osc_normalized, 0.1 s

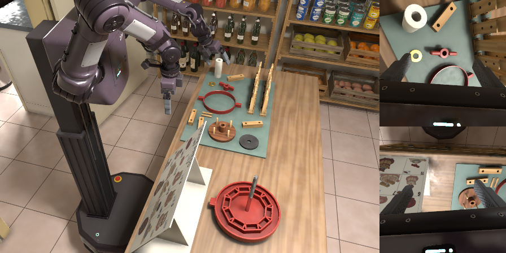R 321 -34 1125, 0 0 -100, 0 100 0, 110. L 476 450 1003, 49 7 -87, 79 -46 40, 110. Base. Camera 494 -910 1856, -8 71 -70, 99 13 2

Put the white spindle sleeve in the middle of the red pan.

[0.000, 0.000, 0.000, 0.000, 0.000, 0.000, -1.00, -0.018, 0.064, 0.035, 0.121, -0.015, -0.101, -1.00, 0.000, 0.000, 0.000]
